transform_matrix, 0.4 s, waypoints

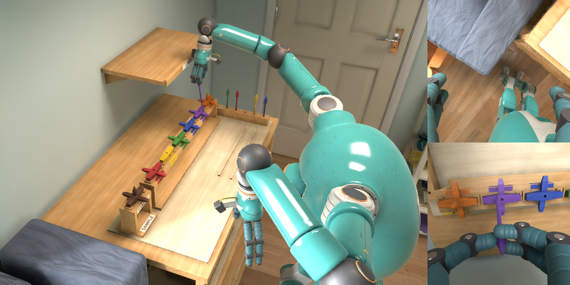R 528 -520 267, 10 4 -99, 24 97 7, 0, tips 0 -11 129, 12 3 129, -12 10 131. L 301 300 292, 0 0 -100, 34 -94 0, 126, tips 0 75 145, 12 -74 147, -12 -74 147. Base. Camera 334 991 1063, 6 -81 -59, -99 -11 4
right matrix: -0.964 0.244 0.103 0.528 0.250 0.967 0.042 -0.520 -0.089 0.067 -0.994 0.267; gripper: 0.000; thumb: 0.000 -0.011 0.129; index: 0.012 0.003 0.129; middle: -0.012 0.010 0.131
left matrix: 0.941 0.339 -0.001 0.301 0.339 -0.941 -0.003 0.300 -0.002 0.003 -1.000 0.292; gripper: 0.126; thumb: 0.000 0.075 0.145; index: 0.012 -0.074 0.147; middle: -0.012 -0.074 0.147
base: 0.000 0.000 0.000

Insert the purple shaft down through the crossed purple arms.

right matrix: -0.939 0.233 0.255 0.524 0.234 0.972 -0.025 -0.504 -0.253 0.036 -0.967 0.265; thumb: 0.000 -0.003 0.125; middle: -0.012 -0.001 0.125
